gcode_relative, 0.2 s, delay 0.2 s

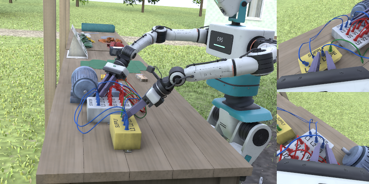R 744 -41 916, 63 33 -71, 46 -89 0, 22. L 695 252 916, 60 -38 -71, -53 -84 0, 22. Base. Camera 1062 1375 1369, -33 -90 -29, -94 32 7

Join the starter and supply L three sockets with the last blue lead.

T1 G91 G1 X-15.5 Y-6.9 Z17.8 A0.0 B0.0 C0.0 S22.1
T2 G91 G1 X-13.7 Y7.9 Z18.5
